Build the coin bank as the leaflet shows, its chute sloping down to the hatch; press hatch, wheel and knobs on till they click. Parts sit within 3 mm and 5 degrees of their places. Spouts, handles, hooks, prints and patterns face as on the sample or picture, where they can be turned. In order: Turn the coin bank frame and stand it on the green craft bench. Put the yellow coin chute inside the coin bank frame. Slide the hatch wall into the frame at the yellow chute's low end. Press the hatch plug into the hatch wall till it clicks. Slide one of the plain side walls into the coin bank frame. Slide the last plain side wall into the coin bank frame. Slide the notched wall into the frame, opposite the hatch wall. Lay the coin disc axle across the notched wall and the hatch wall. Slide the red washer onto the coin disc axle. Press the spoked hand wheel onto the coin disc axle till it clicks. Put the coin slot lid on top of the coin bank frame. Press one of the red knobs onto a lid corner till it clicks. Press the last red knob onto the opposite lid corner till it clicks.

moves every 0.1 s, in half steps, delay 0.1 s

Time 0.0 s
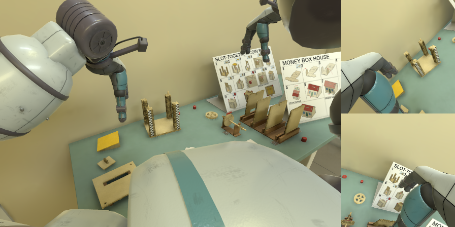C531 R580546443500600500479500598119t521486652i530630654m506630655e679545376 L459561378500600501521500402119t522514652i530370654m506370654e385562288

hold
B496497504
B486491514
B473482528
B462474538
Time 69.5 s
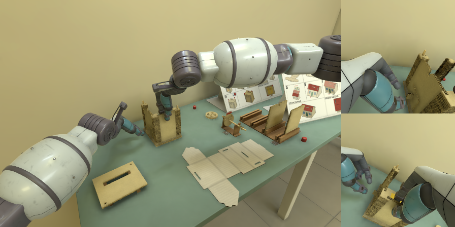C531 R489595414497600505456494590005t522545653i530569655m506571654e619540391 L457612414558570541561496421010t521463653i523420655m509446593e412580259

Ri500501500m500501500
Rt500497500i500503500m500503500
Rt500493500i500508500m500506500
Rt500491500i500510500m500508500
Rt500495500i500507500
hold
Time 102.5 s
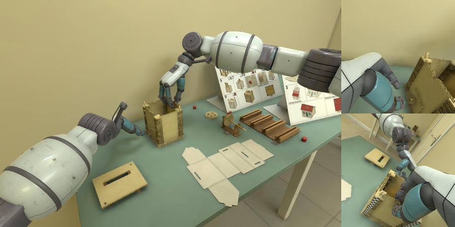C531 R497593432496600498413496450001t522547653i530568655m506568654e613550391 L457612414558570541561496421010t521463653i523420655m509446593e411580259

hold
R500504502
hold
hold
R500500500
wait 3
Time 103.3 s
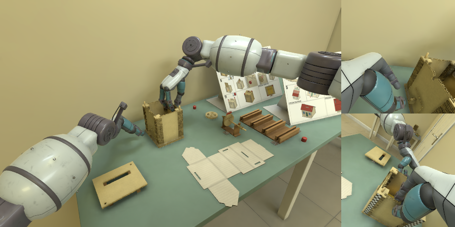C531 R497595432496600498413496450004t521545654i530569655m506569655e613551390 L457612414558570541561496421010t521463653i523420655m509446593e411580259

Rt501509497i499494498m500497499
Rt500502500i500499500m500499500
Rt500499500i500501500m500501500
hold
Rt500500499i500501500m500501500
Rt500499500i500501500m500501500
Rt500496500i500504500m500504500
Rt500492500i500509499m500507500
Rt500492500i500509500m500508500
Rt500495500i500506500
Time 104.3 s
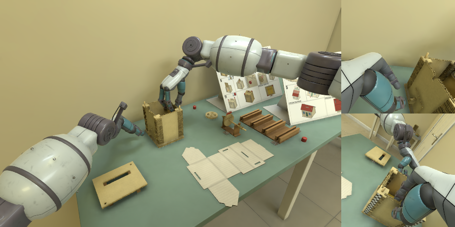C531 R497596433496600498413496450015t521539653i530575655m506575655e613551390 L457612414558570541561496421010t521463653i523420655m509446593e411580259

hold
hold
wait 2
R500496500
R500482500
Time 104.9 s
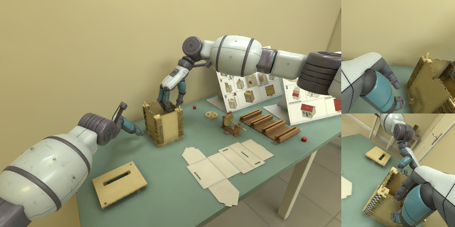C531 R497595433496600498413496450022t521536653i530579655m506579655e613551390 L457612414558570541561496421010t521463653i523420655m509446593e411580259

R502462500500502500500
R508438501500506500500
R520432501500514500500e531462503
R534454498500526500500
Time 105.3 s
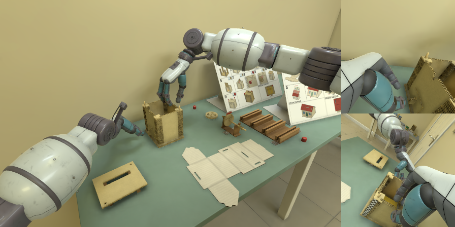C531 R498584433496600499411496455022t521536653i530579655m506579655e616545391 L457612414558570541561496421010t521463653i523420655m509446593e411580259

R544484499500534502500
R551504500500536502500
R551510500498536502500
R550512498498538502500e587492490
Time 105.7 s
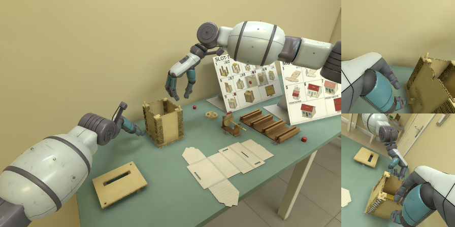C531 R508583433495600500402495479022t521536653i530579655m506579655e634544390 L457612414558570541561496421010t521463653i523420655m509446593e411580259

R550512498500538502500e585486486
R550510498500536500500
R550514496500536500500
R548514498500536502500
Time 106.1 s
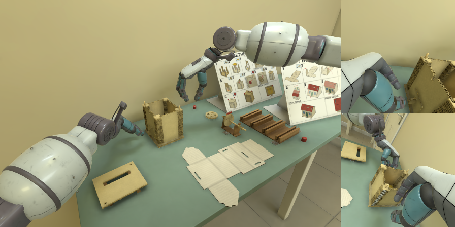C531 R519585432495600502400495506022t521536653i530579655m506579655e650541387 L457612414558570541561496421010t521463653i523420655m509446593e411580259

R549512500500536502500
R548510498500536502500e560484480
R548512498500536502500e559484478
R548512498500538502500e551486479
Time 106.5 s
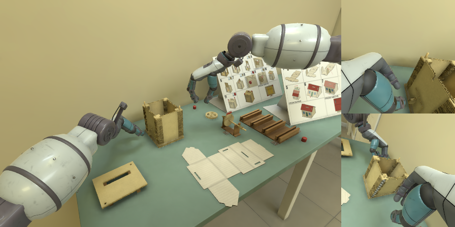C531 R529588432494600503406493532022t521536653i530579655m506579655e664539383 L457612414558570541561496421010t521463653i523420655m509446593e411580259

R549512500500538500500e551486477
R548512498500536500500
R548512498500536500500
R548516498500538500500
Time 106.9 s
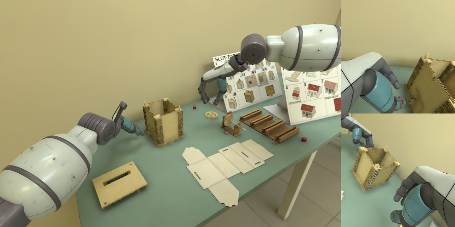C531 R540591432494600505418492556022t521536653i530579655m506579655e674537378 L457612414558570541561496421010t521463653i523420655m509446593e412580259

R547516500500538500500
R549516500500536500500
R546518499500536500500e528502485
R546516499500536500500e526498486
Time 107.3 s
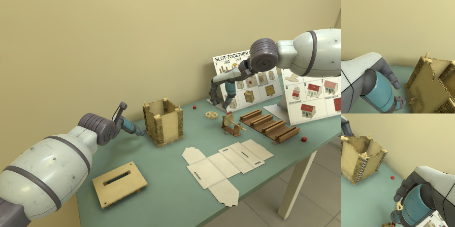C531 R549593432495600506433492574022t521536653i530579655m506579655e679538375 L457612414558570541561496421010t521463653i523420655m509446593e412580259

R538514498500532500500
R528508499500522500500
R518510499500514500500
hold
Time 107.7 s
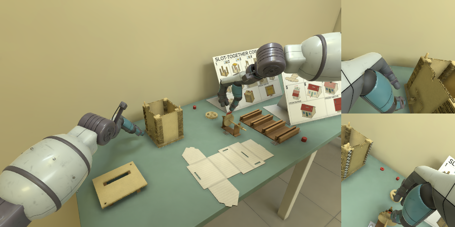C531 R556596431495600507451491587022t521536653i530579655m506579655e684539373 L457612414558570541561496421010t521463653i523420655m509446593e411580259

hold
hold
hold
R500508500500498498500
R500520500
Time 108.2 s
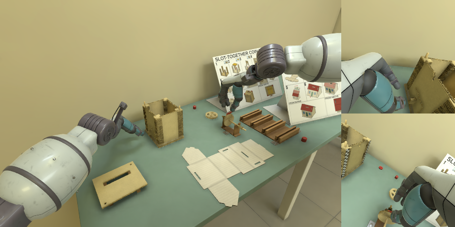C531 R557597431495600507451492587022t521536653i530579655m506579655e684539373 L457612414558570541561496421010t521463653i523420655m509446593e411580259

R498534500
R498542500
R500538500
R500528500502498500500
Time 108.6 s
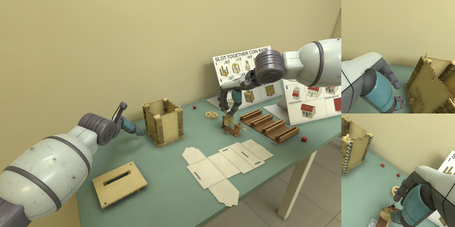C531 R556604432496600507451492587022t521536653i530579655m506579655e683542373 L457612414558570541561496421010t521463653i523420655m509446593e411580259

R500512498
R500504498500500500500e500494500
R500500500
hold
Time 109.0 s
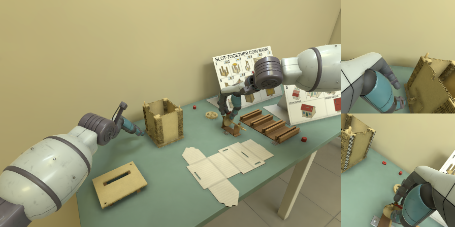C531 R556606431496600507450492586022t521536653i530579655m506579655e683542373 L457612414558570541561496421010t521463653i523420655m509446593e411580259

Rt500503500i500497500m500497500
Rt500506500i500494500m500494500
Rt500506500i500494500
Rt500505500i500494500m500494500
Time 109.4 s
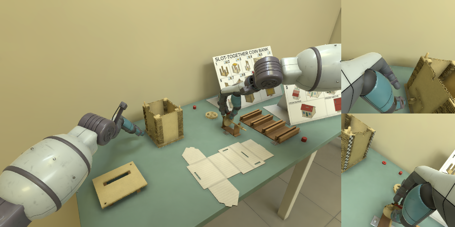C531 R556606431496600507450492586015t521540653i530575655m506575655e683542373 L457612414558570541561496421010t521463653i523420655m509446593e411580259

Rt500505500i500494500m500494500
Rt500505500i500494500m500494500
Rt500505500i500493500m500494500
Rt500505500
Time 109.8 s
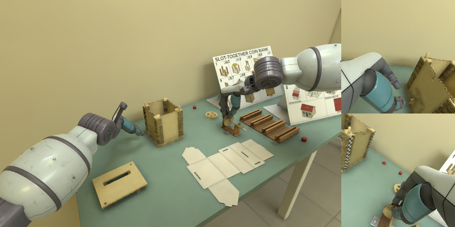C531 R556606431496600507450492586002t522546654i530568655m506568655e683542373 L457612414558570541561496421010t521463653i523420655m509446593e411580259

Rt500503499i500497499m500498499
Rt501509497i500494497m501497498
Rt501514495i499491496m501496497
Rt501515495i499491496m501495497
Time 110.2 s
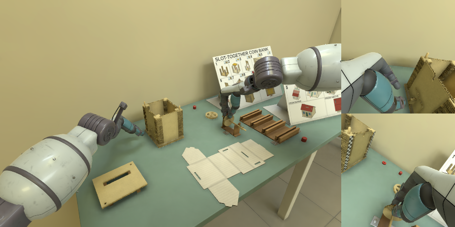C531 R556606431496600507450492586000t522547654i530566655m506567655e683542373 L457612414558570541561496421010t521463653i523420655m509446593e411580259

Rt501515495i499490496m500494497
hold
hold
R500484500
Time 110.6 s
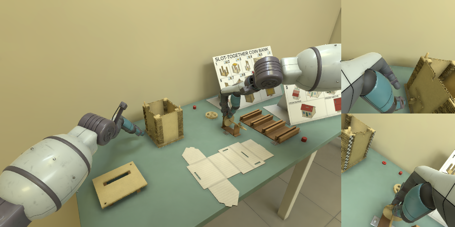C531 R556606431496600507450492586000t521548653i529566655m506566655e683542373 L457612414558570541561496421010t521463653i523420655m509446593e411580259

R498466500500498500500
R484446499500490500500
R465438496500480500500
R446442495500470500500e470474515
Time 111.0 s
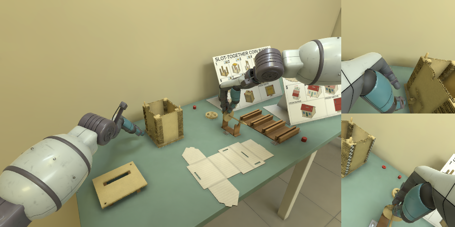C531 R553597431496600507444492582000t521548653i529566655m506566654e682539374 L457612414558570541561496421010t521463653i523420655m509446593e411580259

R438452494500464500500e462474518
R434458493500462500500e462476518
R434460493500460500500
R434458493500460500500
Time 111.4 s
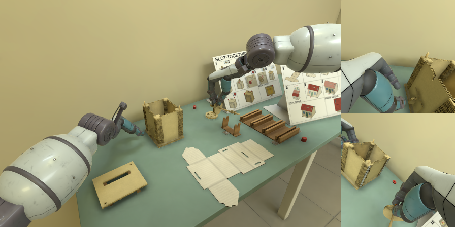C531 R539587430495600506424492564000t521548653i529566655m506566654e673534378 L457612414558570541561496421010t521463653i523420655m509446593e411580259

R434460495498460500500
R434458495498462500500
R434458493500462502500e443492522
R434460493500460502500e442490520
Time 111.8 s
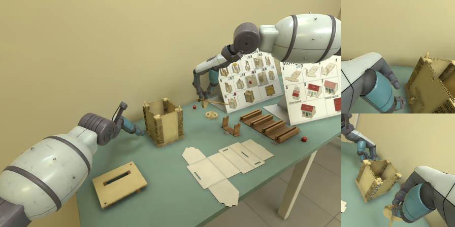C531 R525578428493600504409492540000t521548653i529566655m506566654e662532383 L457612414558570541561496421010t521463653i523420655m509446593e411580259

R434460493500460500500e435498521
R434458495500462500500e425504522
R434460495500462500500e420506521
R432468495498462500500e418502517
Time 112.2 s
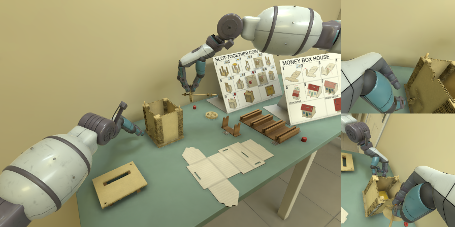C531 R511569427493600502401492512000t521548653i529566655m506566654e647532387 L457612414558570541561496421010t521463653i523420655m509446593e411580259

R432476493500460500500
R430494493500460500500
R430512493500462500500
R428524494500462500500
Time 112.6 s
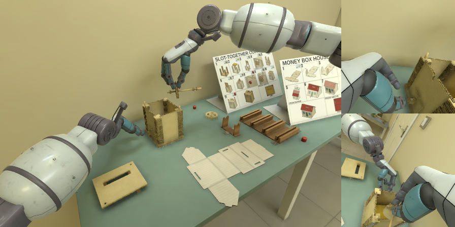C531 R496568425492600499402492484000t521548653i529566655m506566654e627536390 L457612414558570541561496421010t521463653i523420655m509446593e411580259

R430530493500462500500e399522502
R436538494500462500500e406522495
R446542495500464500500
R463536496502472500500
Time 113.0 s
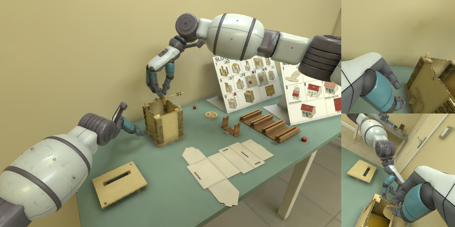C531 R483575423493600497410492457000t521548653i529566655m506566654e607541390 L457612414558570541561496421010t521463653i523420655m509446593e411580259

R479528497502482500500
R492514501
hold
hold
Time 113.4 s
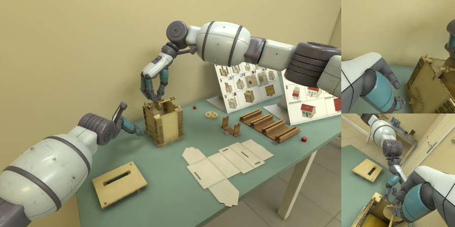C531 R480579423493600497414493450000t521548653i529566655m506566654e601543389 L457612414558570541561496421010t521463653i523420655m509446593e412580259

hold
R500504498498500502500
R500508500497498505500
R500512500497498505500
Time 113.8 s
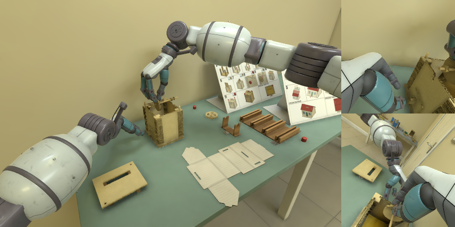C531 R480580423492600496414491450000t521548653i529566655m506566654e601544389 L457612414558570541561496421010t521463653i523420655m509446593e411580259

R500512500497498505500
R500510498
R500508500
R500510500
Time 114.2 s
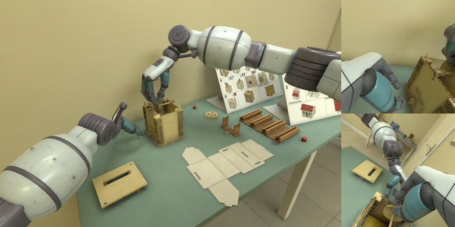C531 R480582423490599494415488449000t521548653i529566655m506566654e602547389 L457612414558570541561496421010t521463653i523420655m509446593e411580259

R500514500
R500518500
R500518500
R502516500e504504501
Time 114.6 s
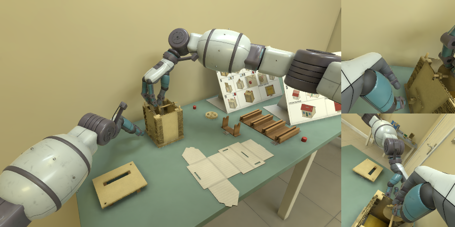C531 R480585423490599494415488449000t521548653i529566655m506566654e602549389 L457612414558570541561496421010t521463653i523420655m509446593e411580259

R500512500e500498502
Rt502515495m500495498
hold
hold
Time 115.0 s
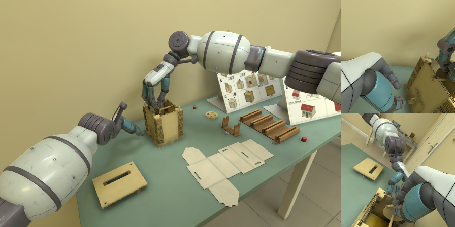C531 R480587423490599494415488449000t521548653i529566655m505566655e602549389 L457612414558570541561496421010t521463653i523420655m509446593e411580259

Rt501511496i500492497m501496498
Rt500504499i500497499m500499499
Rt500499500i500501500m500501500
hold
Rt500499500i500501500m500501500
Ri500501500m500501500
Rt500497500i500503500m500503500
Rt500493500i500507500m500507500
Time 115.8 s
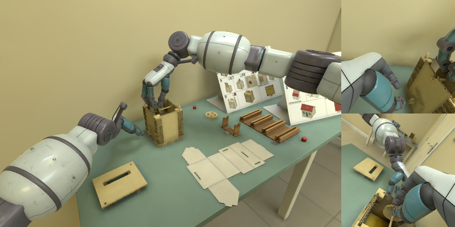C531 R480587423490599494415488449003t521545653i530568655m505568655e602549389 L457612414558570541561496421010t521463653i523420655m509446593e411580259

Ri500508500m500508500
Rt500496500
Rt500499500i500502500m501502500
hold
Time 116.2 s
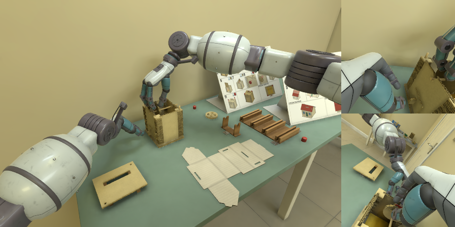C531 R480587423490599494415488449017t521539653i530576655m506576655e602549389 L457612414558570541561496421010t521463653i523420655m509446593e411580259

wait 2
R502498500
R502490500
R500478500
R498460500
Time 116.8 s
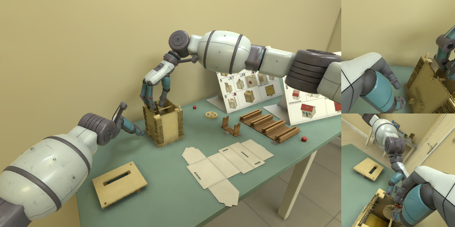C531 R480585423490599494415488449017t521539653i530576655m506576655e602548389 L457612414558570541561496421010t521463653i523420655m509446593e411580259

R500448500
R500452500
R500466500
R500486500
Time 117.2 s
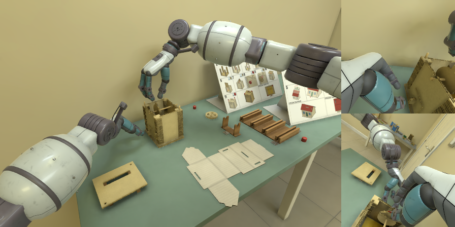C531 R480575423490599495415488449017t521539653i530576655m506576655e601544389 L457612414558570541561496421010t521463653i523420655m509446593e411580259

hold
hold
hold
Ri500501500
Rt500495501i500508502m500496497
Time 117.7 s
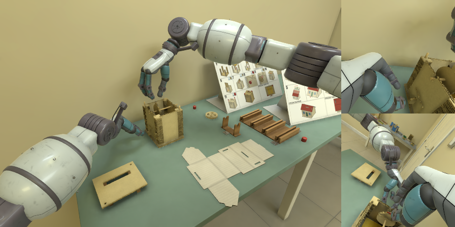C531 R480575423490599494415488449017t521539653i530576655m506576655e601543389 L457612414558570541561496421010t521463653i523420655m509446593e411580259

Rt500479503i498525503m501483482
Rt500462501i494541500m502476459
Rt501459499i494543496m502484448
Rt500467496i494529495m501496460
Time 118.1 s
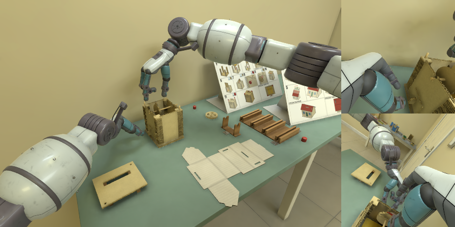C531 R480575423490599494415488449059t521505656i525617656m508552613e601543389 L457612414558570541561496421010t521463653i523420655m509446593e411580259

Rm501502480
Rt500492498
hold
Rm500500499
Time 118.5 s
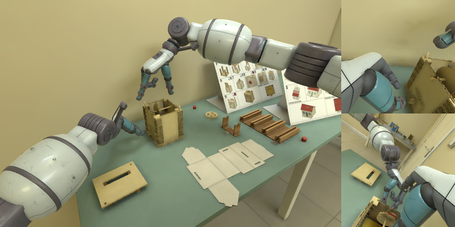C531 R480575423490599494415488449084t521487652i522628653m509554594e601543389 L457612414558570541561496421010t521463653i523420655m509446593e411580259

R502500502t500502501i500498501 L500498500t500503500i500498500
R507500515502504500500t500505501i500495501e504490501 L502482502500502500500t500506500i499495500
R513500532506508501500t500508501i500492501 L506462501500504500500t500509500i499492500
R526502561511512502500t500511501i500490501 L512430502502506502500t500511500i498490500
R538506583514516502500t500511500i500490500 L519410505502508502500i499492500
